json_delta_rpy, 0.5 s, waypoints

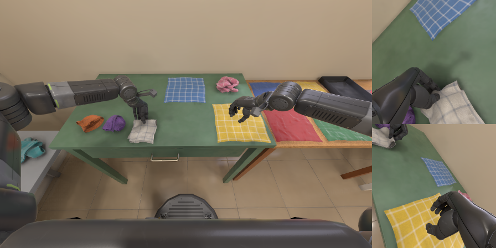R 466 -237 953, 1 1 -100, 82 57 1, 32, tips 15 24 124, 21 70 125, 4 70 126, -13 71 122, -28 72 109. L 497 216 889, -41 0 -91, -91 0 41, 0, tips 15 -39 124, 24 -51 126, 5 -52 126, -13 -47 122, -28 -49 109. Base. Head 0 52. Camera 75 -1 1419, 60 0 -80, 0 -100 0

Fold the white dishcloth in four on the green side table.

{"right": {"position": {"x": -0.2, "y": 0.0, "z": 0.2}, "thumb": {"thumb_x": 0.1, "thumb_y": -0.3, "thumb_z": 0.0}, "index": {"index_x": 0.0, "index_y": 0.1, "index_z": 0.0}, "middle": {"middle_x": 0.0, "middle_y": 0.1, "middle_z": 0.0}, "ring": {"ring_x": 0.0, "ring_y": 0.1, "ring_z": 0.0}, "little": {"little_x": 0.1, "little_y": 0.2, "little_z": 0.0}}, "left": {"position": {"x": 5.0, "y": -0.2, "z": -6.8}, "rotation": {"roll": 0.0, "pitch": 0.7, "yaw": 0.4}, "thumb": {"thumb_x": 4.2, "thumb_y": -30.3, "thumb_z": -14.6}, "index": {"index_x": -4.4, "index_y": 15.5, "index_z": -7.3}, "middle": {"middle_x": -0.3, "middle_y": 9.7, "middle_z": -4.8}, "ring": {"ring_x": 0.0, "ring_y": -0.6, "ring_z": -0.1}, "little": {"little_x": 0.1, "little_y": -0.8, "little_z": 0.0}}, "base": {"forward": 0.1, "left": 0.2, "turn_left": 0.0}}
